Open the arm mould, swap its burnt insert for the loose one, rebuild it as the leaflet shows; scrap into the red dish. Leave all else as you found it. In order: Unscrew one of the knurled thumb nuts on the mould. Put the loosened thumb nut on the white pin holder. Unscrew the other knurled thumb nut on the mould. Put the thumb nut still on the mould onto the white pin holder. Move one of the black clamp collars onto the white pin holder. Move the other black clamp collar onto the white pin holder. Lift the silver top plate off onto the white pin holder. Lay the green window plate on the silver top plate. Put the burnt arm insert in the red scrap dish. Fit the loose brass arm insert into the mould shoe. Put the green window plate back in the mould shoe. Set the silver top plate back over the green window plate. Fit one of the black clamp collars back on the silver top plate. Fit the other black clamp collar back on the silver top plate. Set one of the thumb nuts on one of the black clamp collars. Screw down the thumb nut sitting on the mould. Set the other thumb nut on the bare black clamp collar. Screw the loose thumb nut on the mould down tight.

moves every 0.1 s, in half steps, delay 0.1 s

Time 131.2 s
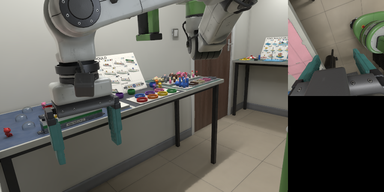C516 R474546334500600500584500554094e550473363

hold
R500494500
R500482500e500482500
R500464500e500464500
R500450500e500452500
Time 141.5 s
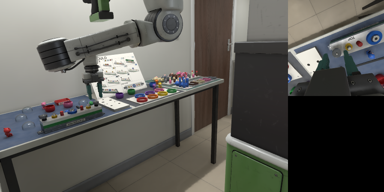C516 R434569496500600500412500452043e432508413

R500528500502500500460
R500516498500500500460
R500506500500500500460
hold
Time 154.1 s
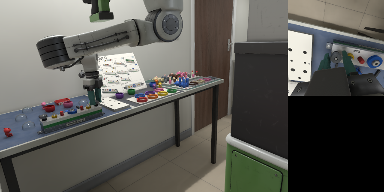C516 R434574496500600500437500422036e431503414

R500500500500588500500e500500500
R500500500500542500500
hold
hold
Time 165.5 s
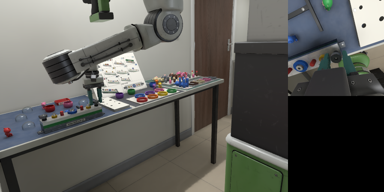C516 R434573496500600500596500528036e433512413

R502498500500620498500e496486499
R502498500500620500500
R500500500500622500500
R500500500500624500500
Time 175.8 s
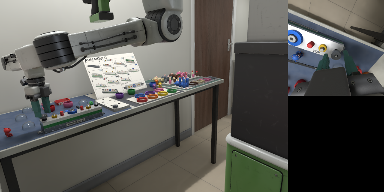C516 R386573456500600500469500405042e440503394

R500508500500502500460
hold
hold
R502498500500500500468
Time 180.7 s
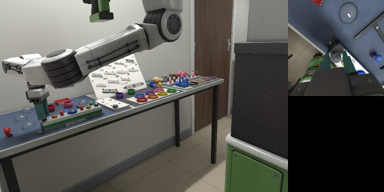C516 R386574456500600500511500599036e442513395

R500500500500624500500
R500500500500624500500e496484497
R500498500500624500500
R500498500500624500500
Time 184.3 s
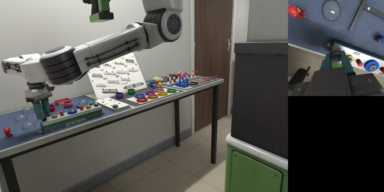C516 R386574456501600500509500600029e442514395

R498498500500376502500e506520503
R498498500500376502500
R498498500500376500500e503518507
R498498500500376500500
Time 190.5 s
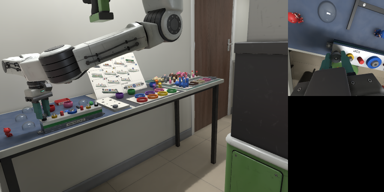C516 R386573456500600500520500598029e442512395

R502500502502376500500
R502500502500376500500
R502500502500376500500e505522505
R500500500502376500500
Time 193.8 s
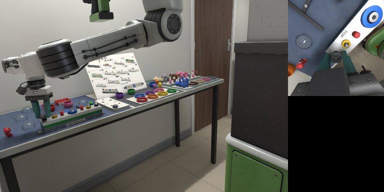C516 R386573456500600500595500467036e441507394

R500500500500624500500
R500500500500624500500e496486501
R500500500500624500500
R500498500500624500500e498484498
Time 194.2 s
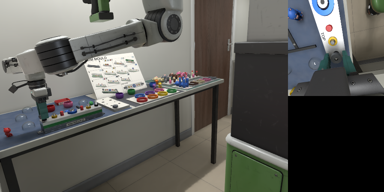C516 R386573456500600499533499406036e440504395

R500500500500624500500
R500498500502616500464
R500500500502574500500
R500500500500528500500
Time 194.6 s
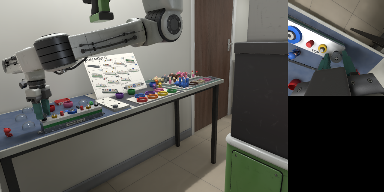C516 R386573456500600500469500405034e440503394

hold
hold
hold
R500500500500492500500
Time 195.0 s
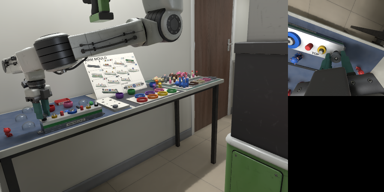C516 R386573456500600500468500405029e440503394

R502500500500450500500e500494498
R502500500500404500500
R502500500500382500500
R502500500500376500500e502512500
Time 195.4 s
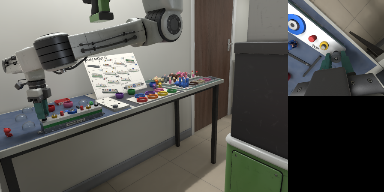C516 R386573456500600500534500406029e440504394

R502500500500376500500
R502498500500376500500e499510504
R502498500500376500500
R502498500500376500500e502510500
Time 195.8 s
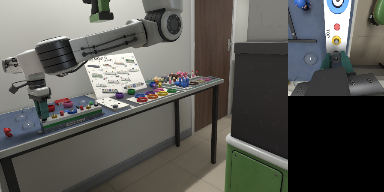C516 R386573456500600500591500458029e440506394

R502498500500376500500
R502498500500376500500e504512499
R502498500500376500500
R502498500500374500500e504514501
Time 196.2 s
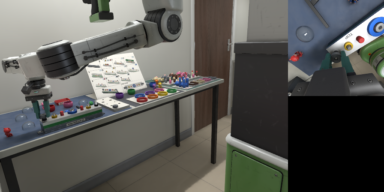C516 R386573456500600500590500545029e441509395

R502498500500374500500
R502498500500376500500e504514501
R502498500500376500500
R502498500500376500500e504516501
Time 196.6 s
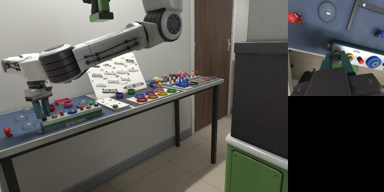C516 R386573456500600500520500598029e442512395

R502498500500376500500
R500498500500376500500e506518501
R502498500500376500500
R502498500500376500500e505520505
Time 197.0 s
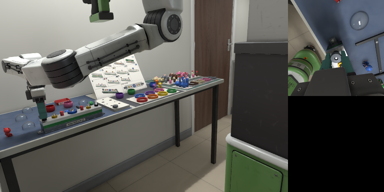C516 R386573456500600500436500577029e443516396

R502498502500376500500
R502498500500376500500e505520505
R502498500500376500500
R500498500500384500510e505520507
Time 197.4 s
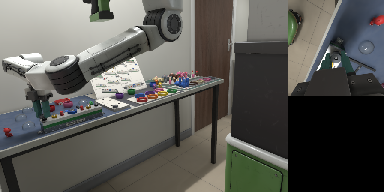C516 R386573456500600500400500498029e444521397

R502498500500426500507
R502500500500472500500
hold
hold
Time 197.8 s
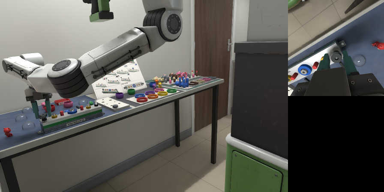C516 R386573456500600500406500465039e444523398

R500498500
hold
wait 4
R500500500500550500500
R500500500500600500500e495480493
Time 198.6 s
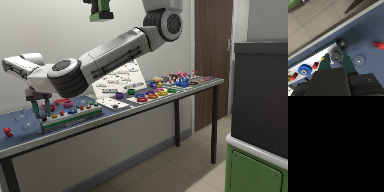C516 R386573456500600500405500469036e444522397

R500498500500620500500
R500498500500622500500e493472491
R500500500500624500500
R500500498500624500500
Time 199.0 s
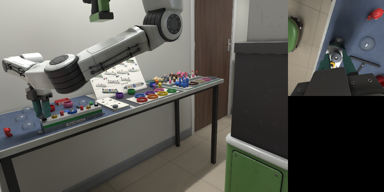C516 R386573456500600500415500552036e443517396

R500498500500624498500e497478493
R500498500500624498500
R500498500500624500500e494478497
R500500500500624500500
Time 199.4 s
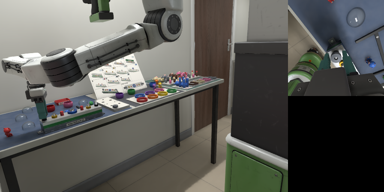C516 R386573456500600500488500599036e442513395

R500500498500624500500
R500500500500624500500e496482497
R500500500500622500500
R500498500500622500500
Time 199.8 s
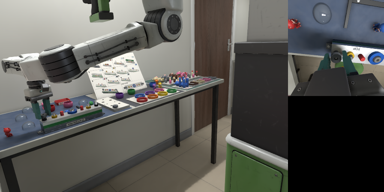C516 R386573456500600500570500571036e441509395

R500498500500624500500e496484499
R500500500500624500500
R500500500500624500500e496482499
R500498500500624500500
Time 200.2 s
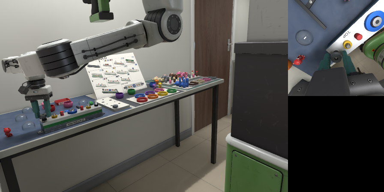C516 R386573456500600500599500489036e440506395

R500498498500624500500
R500500500500624500500e498490500
R500500500500624500500
R500498500500624500500e498488500
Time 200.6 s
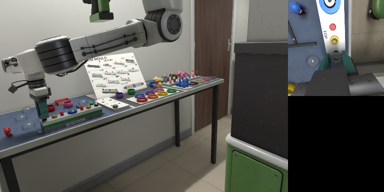C516 R386573456500600499553500415036e440504394

R500500500500624500500
R500500500500614500464e498490500
R500500500500574500500
R500498500
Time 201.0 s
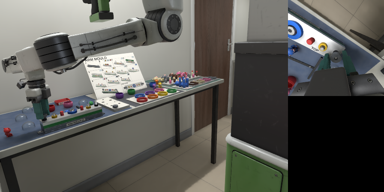C516 R386573456500600500473499404036e440502394

hold
hold
R500500500500500500500
R500500500500492500500
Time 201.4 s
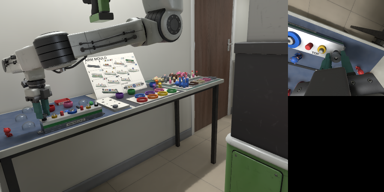C516 R386573456500600500468499405029e440502394

R500498500500450500500
R500498500500404500500e502504498
R500498500500382500500
R500498500500378500500
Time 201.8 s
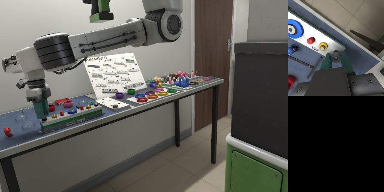C516 R386573456500600499524499403028e440503394

R500498500502376500500e502508498
R500496500500376500500
R500496500500376500500
R500496500500376500500e502510500
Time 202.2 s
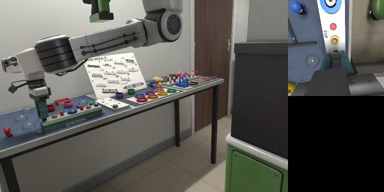C516 R386573455500600499585499448028e440506394

R500496502500376500500
R500496502500376500500e502508500
R500494502500376500500
R498494502500376500500
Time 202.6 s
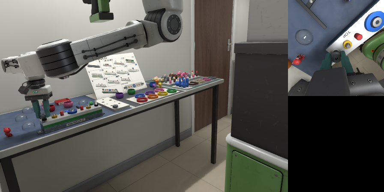C516 R386573455501600500594500535028e441508395

R498494502500376502500e502510502
R498494502500376502500
R498494502502376502500e504510499
R498492500502376502500
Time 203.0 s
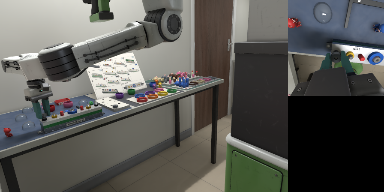C516 R386573456501600500531500595028e442511395

R498492500500376500500
R500494500500378500500e501514504
R500492500500378500500
R500492500500384500500
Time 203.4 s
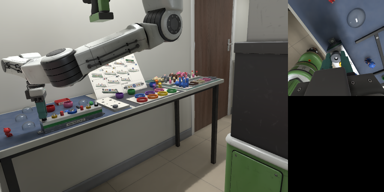C516 R386572456500600500446500584027e442515395

R500500500500426500500e502510502
R500500500500472500500
R500500500
hold
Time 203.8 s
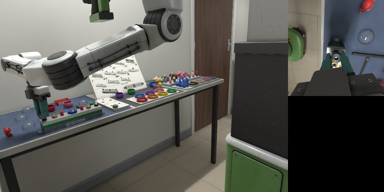C516 R386572456500600500415500552027e443516396

hold
R500484500
R504468503500504500500
R514458514500522500500
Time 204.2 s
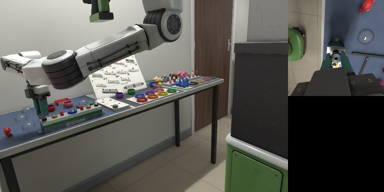C516 R386568456500600500416500555027e442515396

R528462529500544500500
R543476544500568500500e493484503
R554494554500584500500e492490509
R557502558500590500500e489492514
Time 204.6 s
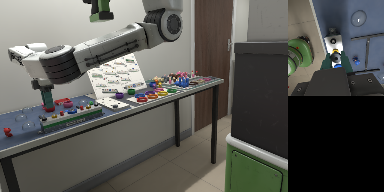C516 R394564464500600500447500585027e441512396

R557502558500592500500e489496516
R557502558500592500500e487494520
R559502559500592498500e486496524
R559502559500592498500e483492532
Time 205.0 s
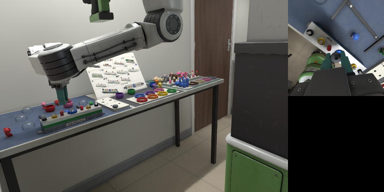C516 R407565478500600500520500598027e438510401

R557502558500592500500e482492534
R557502558500592500500e482492537
R557500558500592500500e481492541
R557500558500592500500e480490545
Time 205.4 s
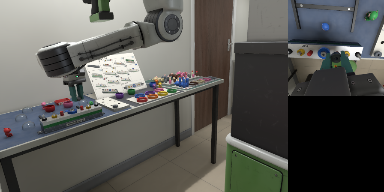C516 R418565489500600500571500570027e434509408

R557502558500592500500e482494550
R557502558500592498500e482490550
R557502558500592498500
R557502558502592500500
